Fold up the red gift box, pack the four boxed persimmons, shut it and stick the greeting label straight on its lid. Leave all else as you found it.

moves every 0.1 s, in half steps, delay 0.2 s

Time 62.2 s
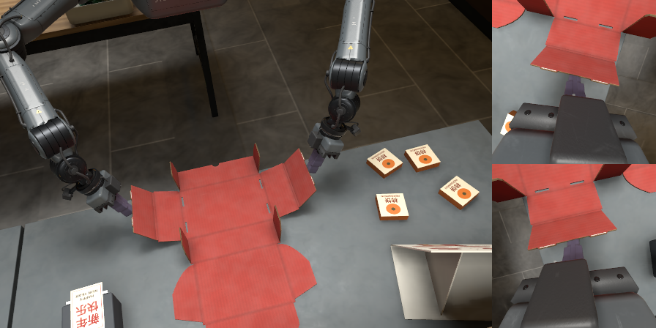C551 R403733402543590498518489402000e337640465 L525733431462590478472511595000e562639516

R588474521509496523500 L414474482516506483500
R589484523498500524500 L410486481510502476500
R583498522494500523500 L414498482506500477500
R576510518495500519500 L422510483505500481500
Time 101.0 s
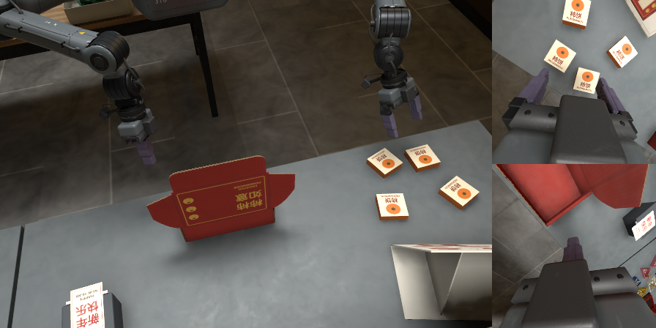C551 R420703419511594467486469406000e346619463 L597721457531587462423499436094e579635553

R480478506503470515500 L604498531500482500500
R480478506503470515500 L602500530502484500500e499498494
R485478505501472513500 L604500531502484500500e498498483
R491488502501484506500 L602498529500482500500e497500479
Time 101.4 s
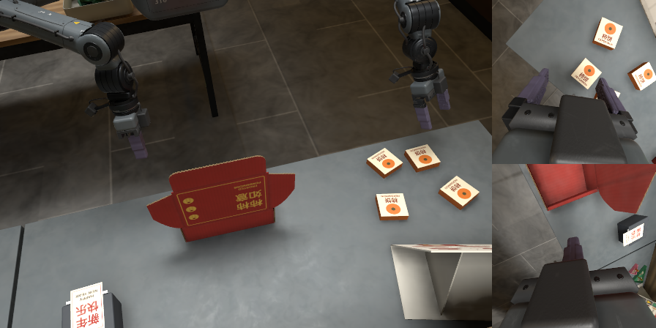C551 R416698420507596471512471405000e345614464 L620720465535588467432499426094e580636557

R496496501501496502500 L599498532500482500500e496504474
R500498500 L588498529502486500500e494504466
L569500521502488499500
L538500511
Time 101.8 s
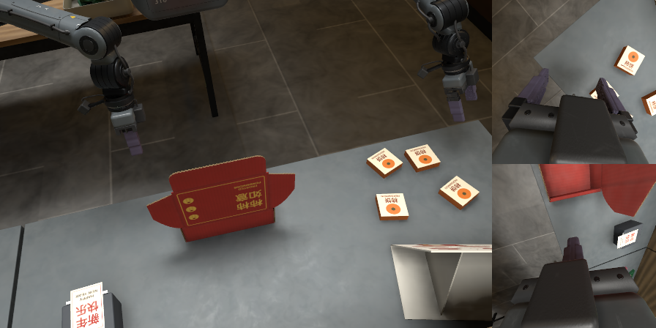C551 R414695421506596473523472407000e344612465 L643720472538588472442499418094e579636552

hold
L500500500
hold
B500500499
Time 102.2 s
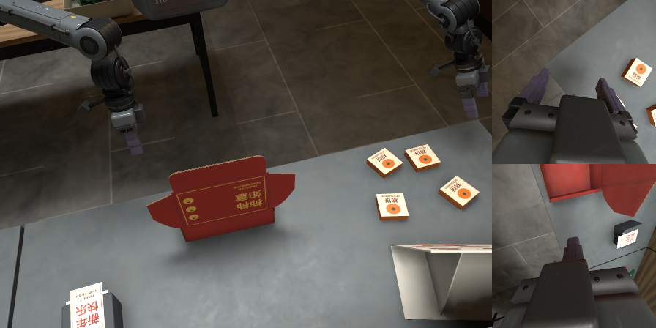C551 R414696421506596473522472407000e344612465 L650720474539588475445500416094e578637547

B497504491
B493512476
B489520459
B486526446
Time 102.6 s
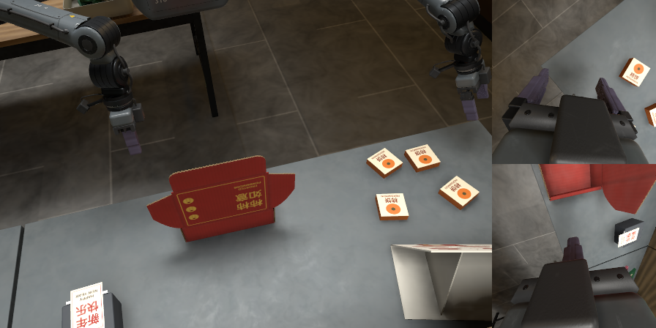C551 R412695422505596473521472406000e344612467 L649720470539588474444500417094e578637546

B484529438
B484530436
B484529439
B486526446
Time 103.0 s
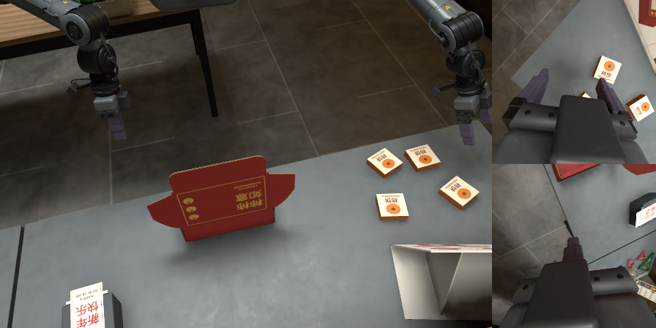C551 R399696437500596472504472404000e339612490 L640720444534588467431500428094e583637532

B489520458
B493513473
hold
hold
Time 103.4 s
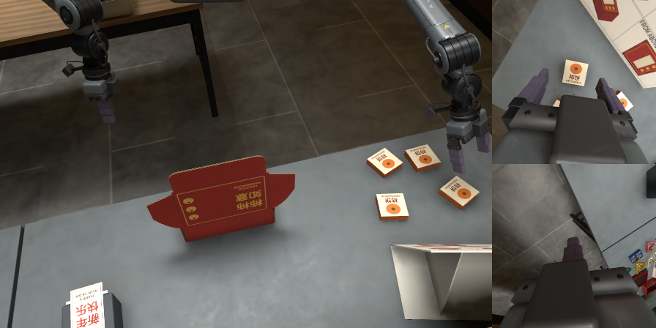C551 R389696451496596472490472405000e338612515 L629720422529588463421500439094e585637516

hold
hold
hold
hold
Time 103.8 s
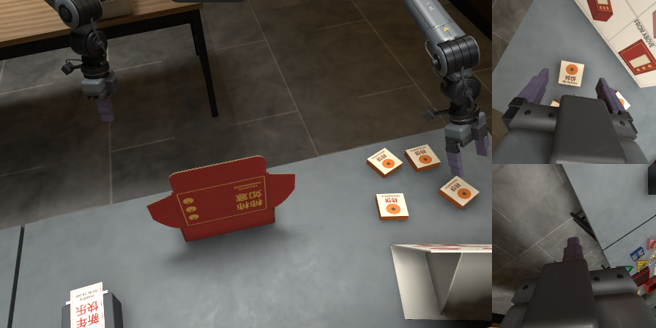C551 R388696452496596472489472405000e338612517 L628720421529588463420500440094e585637514

L500506500
L504542496
L507580491
L507598491
L505596493
